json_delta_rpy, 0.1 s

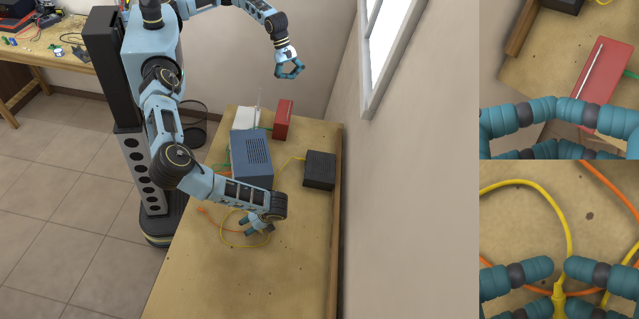R 336 -496 10, -17 28 -94, 90 43 -4, 6, tips 19 -11 109, 19 11 109, -19 12 109, -19 -12 109. L 544 6 219, 30 -42 -85, -95 -11 -28, 0, tips 19 3 108, 19 -6 109, -19 -5 107, -19 4 107. Base. Camera 213 -986 946, 8 64 -77, 99 -11 2

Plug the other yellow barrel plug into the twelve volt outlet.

{"right": {"rotation": {"roll": 1.6, "pitch": 0.6, "yaw": -0.1}}}
